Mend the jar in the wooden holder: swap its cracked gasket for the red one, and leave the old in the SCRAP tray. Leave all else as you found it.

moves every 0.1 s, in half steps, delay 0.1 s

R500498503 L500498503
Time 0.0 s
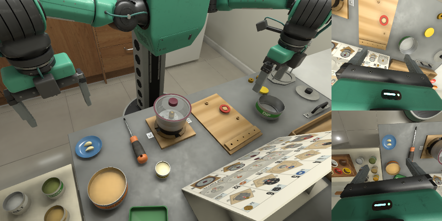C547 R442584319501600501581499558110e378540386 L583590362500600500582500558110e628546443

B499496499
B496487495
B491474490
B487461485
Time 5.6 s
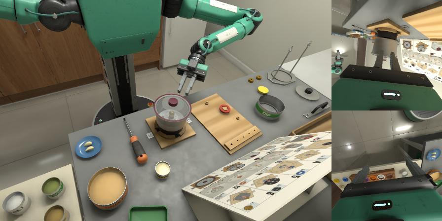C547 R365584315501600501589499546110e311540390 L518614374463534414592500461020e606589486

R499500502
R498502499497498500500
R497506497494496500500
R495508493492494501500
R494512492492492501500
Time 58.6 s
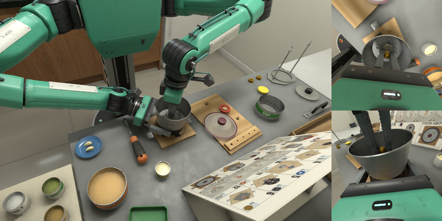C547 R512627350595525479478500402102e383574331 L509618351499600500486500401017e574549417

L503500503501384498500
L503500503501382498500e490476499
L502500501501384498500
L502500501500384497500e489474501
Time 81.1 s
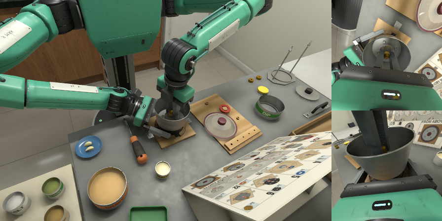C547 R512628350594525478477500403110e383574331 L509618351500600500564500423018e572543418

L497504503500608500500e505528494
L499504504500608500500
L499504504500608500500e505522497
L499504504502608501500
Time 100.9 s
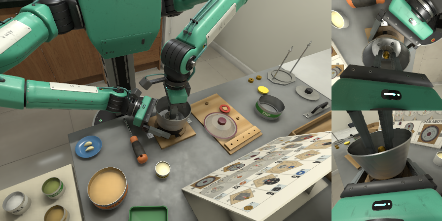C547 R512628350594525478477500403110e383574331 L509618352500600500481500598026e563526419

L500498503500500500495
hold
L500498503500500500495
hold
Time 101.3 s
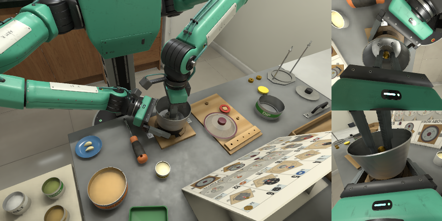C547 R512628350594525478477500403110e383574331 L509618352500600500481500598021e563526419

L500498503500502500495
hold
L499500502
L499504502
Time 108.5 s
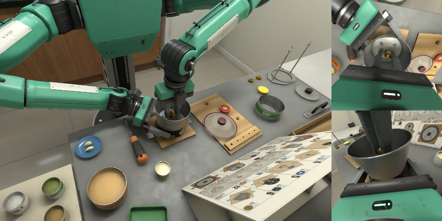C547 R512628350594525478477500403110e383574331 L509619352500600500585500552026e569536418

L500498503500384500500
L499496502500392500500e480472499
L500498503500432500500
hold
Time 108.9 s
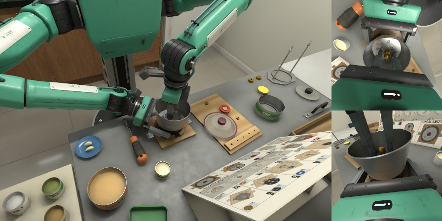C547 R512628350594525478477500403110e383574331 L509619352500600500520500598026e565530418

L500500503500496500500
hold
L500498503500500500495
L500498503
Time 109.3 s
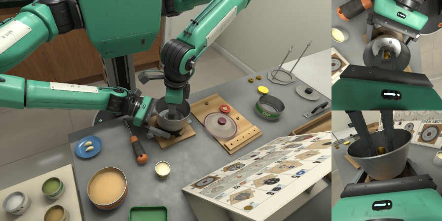C547 R512628350594525478477500403110e383574331 L509618352500600500509500600026e565529418

hold
L500498503499500502495
hold
L500498503500500500495
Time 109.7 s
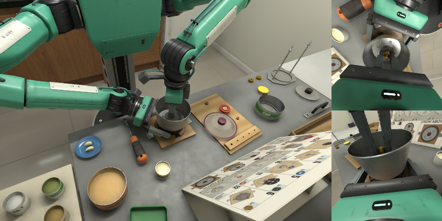C547 R512628350594525478477500403110e383574331 L509618352500600500509500600019e565529419

hold
hold
L500502503
L499506502
L499508502500514500500
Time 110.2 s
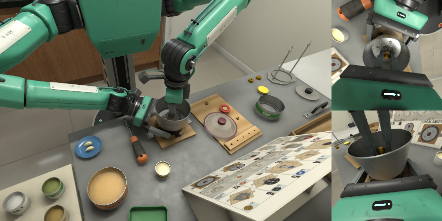C547 R512628350594525478477500403110e383574331 L509618352500600500509500600018e565529419

L499508502500536500500
L500508503500552500500e507520495
L500506503500556500500e507520495
L499506502500558500500
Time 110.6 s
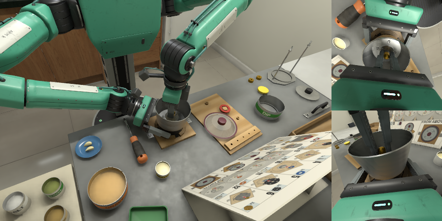C547 R512628350594525478477500403110e383574331 L509619352500600500530500595018e566531418

L499504502502558501505
L500504503502558501500e508522494
L500504503500558500500
L499504502500560500500
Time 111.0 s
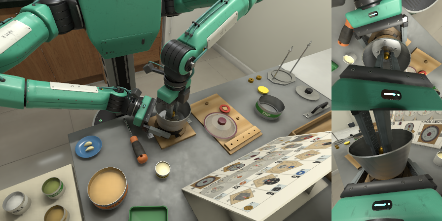C547 R512628350594525478477500403110e383574331 L509619352500600500566500575018e568534418

L497504503500560500500
L500504503500560500500e505518497
L500502503500560500500
L499502502500558500500
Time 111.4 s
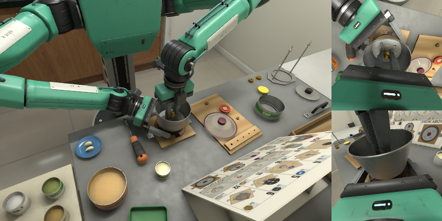C547 R512628350594525478477500403110e383574331 L509619352500600499591500542018e570537418

L499502502500558500500
L499502502500558500500e504516495
L500502503500558500500
L499502504500558500500
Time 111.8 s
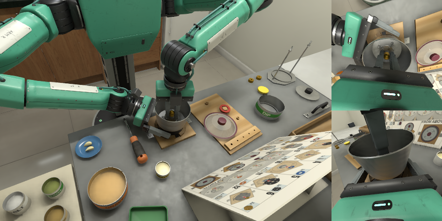C547 R512628350594525478477500403110e383574331 L509619352500600500600500506018e571540418

L499502504500560500500
L499502502500560500500e502518494
L499502502502560501500
L499502502502546501500
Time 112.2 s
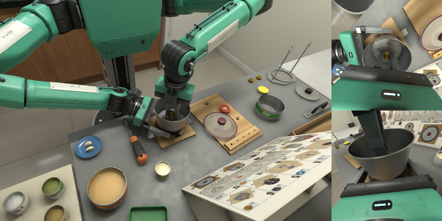C547 R512628350594525478477500403110e383574331 L509619352500600500592499461017e572543417

L500502503500522500500
hold
L500502503500502500500
hold
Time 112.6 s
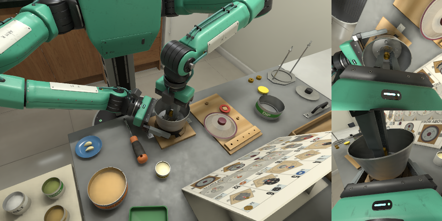C547 R512628350594525478477500403110e383574331 L509619351500600500582500443017e573545417

hold
L499496504500500500492
L499492504
hold
L499492504502504501500
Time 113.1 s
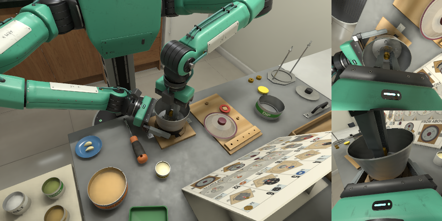C547 R512628350594525478477500403110e383574331 L509619352500600500582500442017e573545417

L500492503500522500500e498500499
L500494503499540502500e500502500
L499494502500550500500
L500494503500548500500
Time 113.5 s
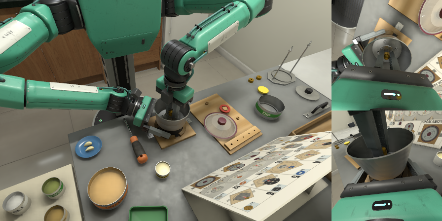C547 R512628350594525478477500403110e383574331 L508619352500600500572500431017e573545417

L500494503500532500500
hold
hold
hold
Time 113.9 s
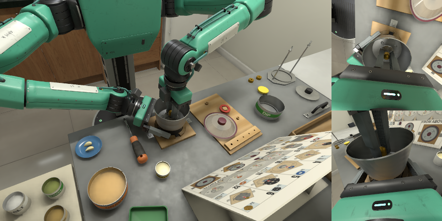C547 R512628350594525478477500403110e383574331 L508619352500600500554500416017e573546417

hold
hold
L499492504
hold
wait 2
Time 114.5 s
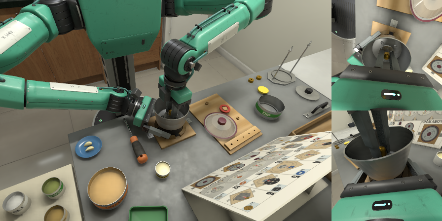C547 R512628350594525478477500403110e383574331 L508619352500600500554500416017e573546417

L502496501
hold
L502498501
L502500501
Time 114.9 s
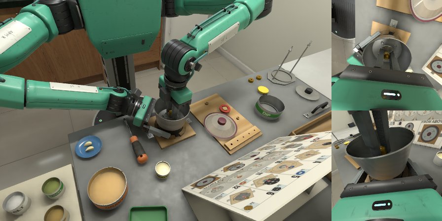C547 R512628350594525478477500403110e383574331 L509619352500600500554500416017e573546417

L500502503
L500502503
L500502503
L500506503
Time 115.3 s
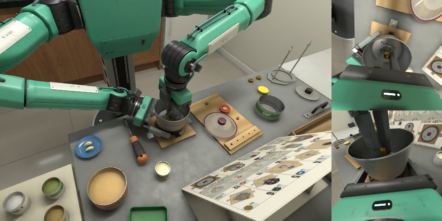C547 R512628350594525478477500403110e383574331 L509619351500600500554500416017e573547417

L500508503
L500510503
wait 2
L500504503
L500498503500500500510
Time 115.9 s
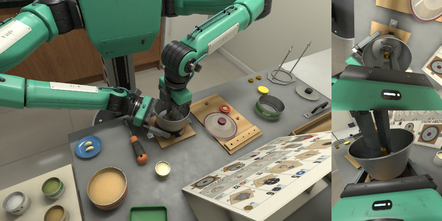C547 R512628350594525478477500403110e383574331 L509619351500600500554500416017e573547417

L499496504
hold
hold
L500496503
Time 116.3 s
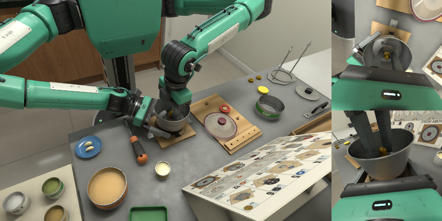C547 R512628350594525478477500403110e383574331 L509619352500600500554500416027e573547417

L502480501
L499462502e496478505
L499452502
L497454503
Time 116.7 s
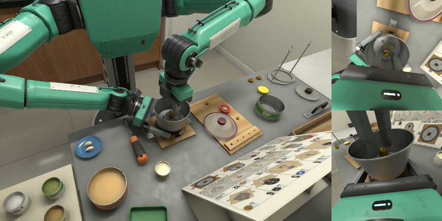C547 R512628350594525478477500403110e383574331 L509615351500600500554500416027e573545418

L500472503
hold
hold
L500498503
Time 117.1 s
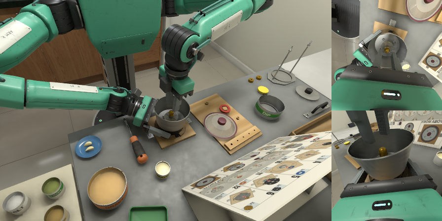C547 R512628350594525478477500403110e383574331 L509609351500600500554500416027e573542419

hold
hold
L500500503
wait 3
L499500502500548500500
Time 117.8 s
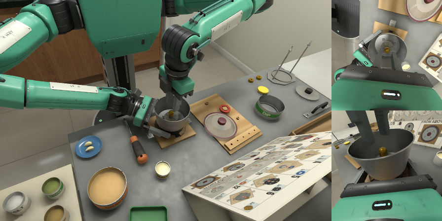C547 R512628350594525478477500403110e383574331 L509610352500600500554500416027e573542419

L500500503500594500500e504524493
L502500501500612500500
L500498503500614500500e504520495
L500498503500616500500
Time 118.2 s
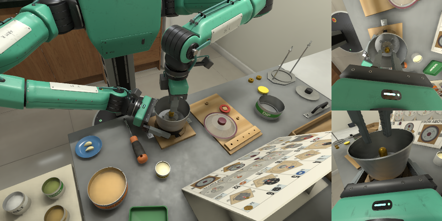C547 R512628350594525478477500403110e383574331 L509610351500600500504500400027e574545418

L499498502499614502500e502522494
L500500503499614502500
L500498503498606499500e503518497
L500498503498568499500
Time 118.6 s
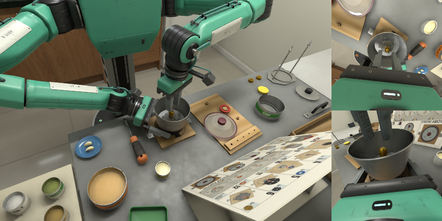C547 R512628350594525478477500403110e383574331 L508610351500600500436500423027e575550418

L499498502500526500500
hold
hold
L500498503500454500500
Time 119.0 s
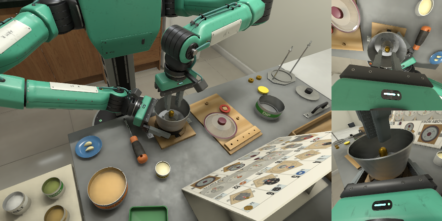C547 R512628350594525478477500403110e383574331 L508610351500600500411500455027e575551417

L500498503500410500500e497484503
L500498503500392500500
L499496502500390500500
L500498503500390500500e494482500
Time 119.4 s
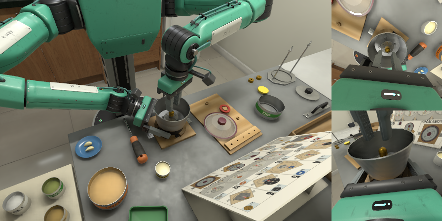C547 R512628350594525478477500403110e383574331 L509610352500600500444500417027e574548418

L500498503500390500500
L500498503500388500500e492478501
L499498502500390500500
L499496502500390500500e492480501
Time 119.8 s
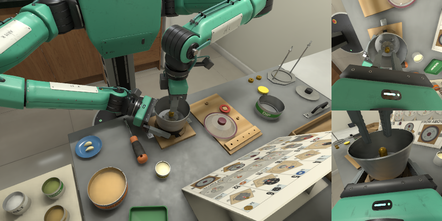C547 R512628350594525478477500403110e383574331 L509610352500600500522500402027e573544418

L500498503500390500500
L500498503500388500500e490476502
L500498503500390500500
L500498503500390500500e489476501
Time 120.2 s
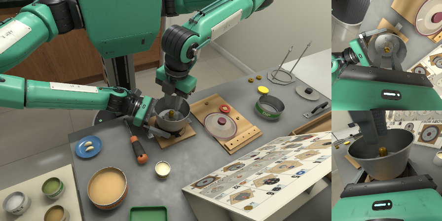C547 R512628350594525478477500403110e383574331 L508610352500600500580500440027e572539419

L500498503500390500500
L500498503500390500500e486474501
L499498502500390500500
L499498502500390500500e482470503
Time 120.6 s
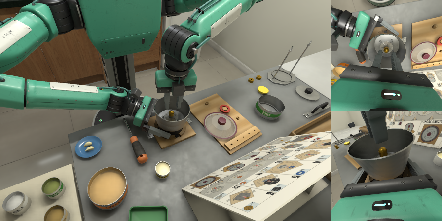C547 R512628350594525478477500403110e383574331 L509610352500600500597500526027e569533420

L500498503499390502500
L500498503499390502500e482470503
L500498503500390500500
L500498503500390500500e473468501
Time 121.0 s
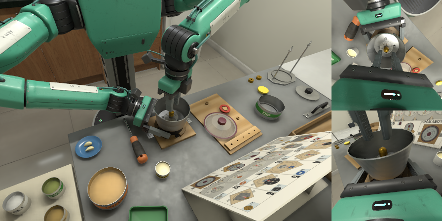C547 R512628350594525478477500403110e383574331 L508610352500600500548500588027e566526421

L500502500500398500500
L500520500500434500500
L500540500
L502544501
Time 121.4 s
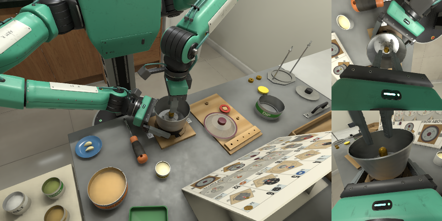C547 R512628350594525478477500403110e383574331 L508611351500600500482500598027e561521421

L502530501
L500514503
L499504504
hold
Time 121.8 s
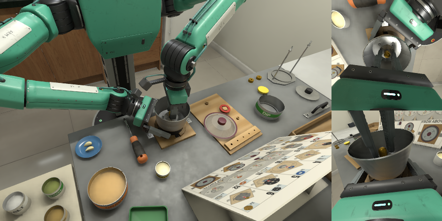C547 R512628350594525478477500403110e383574331 L509619351500600500480500598027e561525418

hold
L500498503500500500495
hold
L500498503500500500495
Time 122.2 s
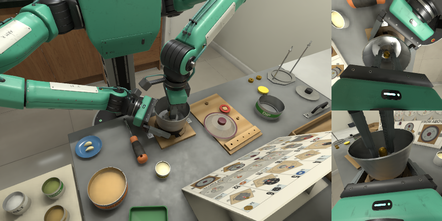C547 R512628350594525478477500403110e383574331 L508619351500600500480500598022e561525418

hold
L500498503500500500495
hold
L500498503500500500495
L502500501
L502502501500524500504e503508497
L502502501498570499500
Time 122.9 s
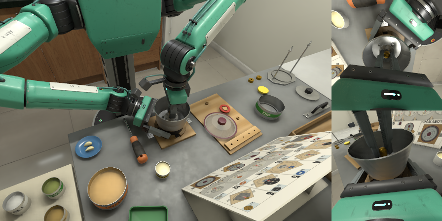C547 R512628350594525478477500403110e383574331 L508619351500600500480500598018e561525418

L500502503498604499500e524534497
L500502503500614500500
L503502503500616500500e522538495
L502502501500616500500
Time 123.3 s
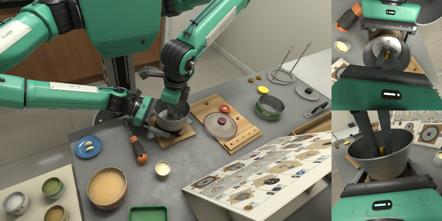C547 R512628350594525478477500403110e383574331 L509619351500600500542500591017e565530418

L502502501500616500500e518538494
L502502501500616500500
L500502503500616500500e514532496
L502502501500616500500
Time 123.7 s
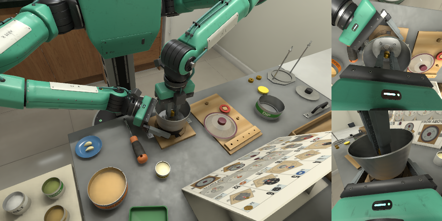C547 R512628350594525478477500403110e383574331 L509619351500600500596500529017e569537418

L500502503500616500500e511530496
L499502502500616500500
L499502502500614500500e508526496
L502502501500616500500
